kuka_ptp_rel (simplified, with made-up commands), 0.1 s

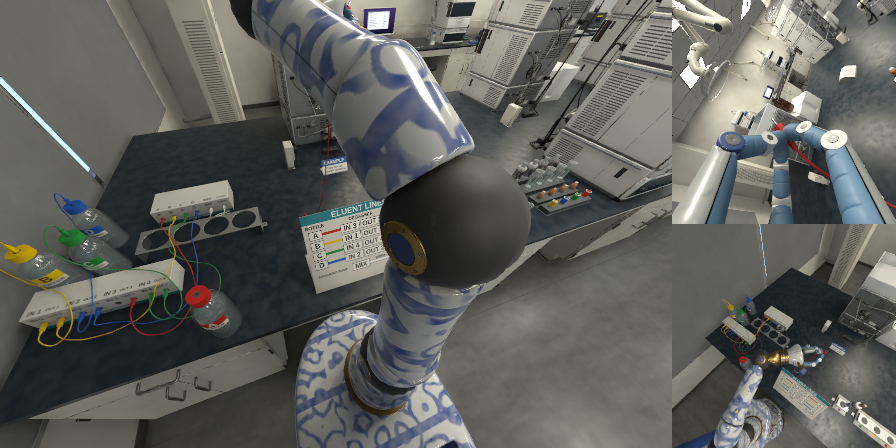R joints -1 -1 11 80 -74 60 -108, 569 -99 738, 71 -69 -13, -10 8 -99, 1, tips 0 -4 139, 10 2 143, -10 1 143. Torso joints 574. Base. Camera 13 124 796, 62 -23 -75, -35 -94 0

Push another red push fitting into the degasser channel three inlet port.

PTP_REL {A1 0.08, A2 -0.24, A3 -0.09, A4 0.18, A5 0.12, A6 -0.15, A7 -0.04}
GRIP(21.3)
SET_base({forward 0.4, left 4.4, turn_left -0.02})
